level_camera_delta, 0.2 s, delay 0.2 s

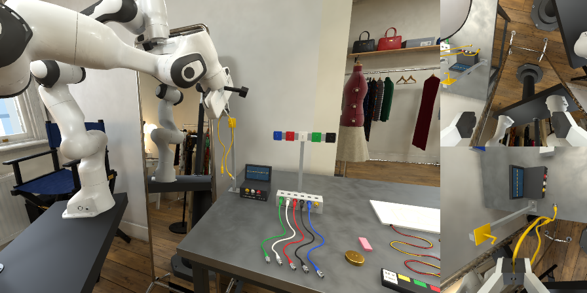R 19 56 764, 32 85 41, -34 51 -79, 2. L -221 -107 845, 7 99 -11, -98 10 20, 80. Camera 1264, -1 24 97, 100 4 0

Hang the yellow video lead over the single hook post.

R511503526500500500498
